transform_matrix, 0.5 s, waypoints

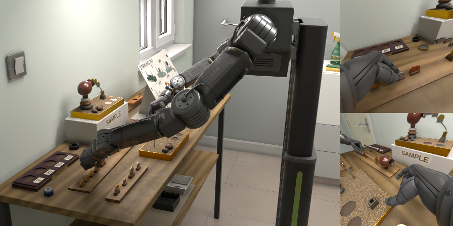R 475 -129 69, -18 64 -74, 96 27 -1, 40, tips 13 3 104, 13 75 105, 5 36 63, -8 34 56, -17 33 50. L 598 269 36, -4 -53 -85, -100 7 1, 0, tips 12 -33 104, 14 -43 105, 5 -37 59, -8 -33 53, -18 -33 48. Base. Camera 52 1550 721, 20 -92 -34, -98 -21 0
right matrix: -0.198 0.963 -0.185 0.475 0.717 0.271 0.642 -0.129 0.668 -0.005 -0.744 0.069; gripper: 0.040; thumb: 0.013 0.003 0.104; index: 0.013 0.075 0.105; middle: 0.005 0.036 0.063; ring: -0.008 0.034 0.056; little: -0.017 0.033 0.050
left matrix: -0.053 -0.998 -0.042 0.598 -0.848 0.068 -0.526 0.269 0.528 0.007 -0.849 0.036; gripper: 0.000; thumb: 0.012 -0.033 0.104; index: 0.014 -0.043 0.105; middle: 0.005 -0.037 0.059; ring: -0.008 -0.033 0.053; little: -0.018 -0.033 0.048
base: 0.000 0.000 0.000

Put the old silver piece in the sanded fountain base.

right matrix: -0.187 0.967 -0.175 0.475 0.720 0.256 0.645 -0.128 0.669 -0.005 -0.744 0.070; middle: 0.005 0.036 0.064; little: -0.018 0.033 0.050
left matrix: -0.054 -0.998 -0.042 0.596 -0.848 0.068 -0.526 0.268 0.528 0.008 -0.849 0.054; thumb: 0.013 -0.045 0.099; index: 0.016 -0.031 0.101; middle: 0.005 -0.037 0.055; ring: -0.008 -0.033 0.050; little: -0.018 -0.033 0.044
